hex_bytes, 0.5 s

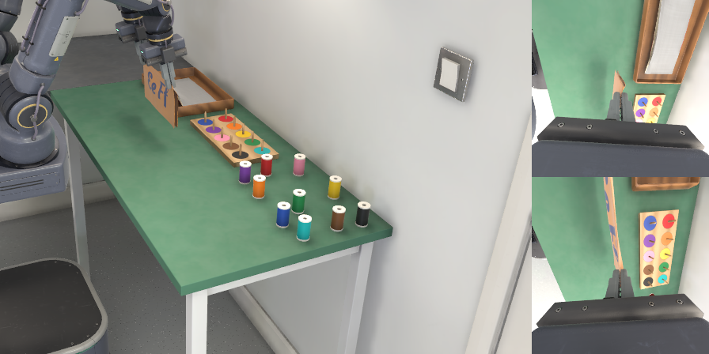R -218 648 1674, 17 98 9, 86 -19 47, 2. L -314 648 1849, 17 98 9, 86 -19 47, 2. Base. Camera 1617, 3 48 88, 100 -6 0

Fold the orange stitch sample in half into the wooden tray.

C739978427007F57EFFC0C6E9A283F6F380D80BFB8800800800
